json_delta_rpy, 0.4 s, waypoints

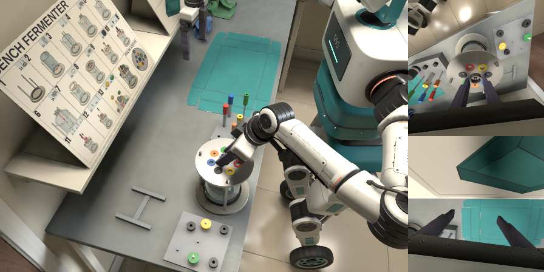R 550 -239 232, 0 0 -100, -39 -92 0, 128. L 449 230 194, 39 -22 -89, 50 87 0, 37. Base. Camera 501 791 973, 1 -63 -77, -100 -2 0

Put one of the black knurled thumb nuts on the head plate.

{"right": {"position": {"x": -0.3, "y": -0.2, "z": 0.1}}, "left": {"position": {"x": -1.5, "y": -0.3, "z": 1.7}, "rotation": {"roll": 0.0, "pitch": 0.1, "yaw": 0.0}, "grip": 0.36}}
